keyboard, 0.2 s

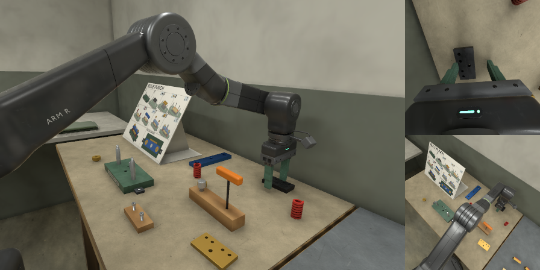R 227 317 631, 2 100 2, -77 3 -63, 68. Base. Camera 342, 1 28 96, 100 -2 0

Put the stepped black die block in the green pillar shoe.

> d2 r12 w2
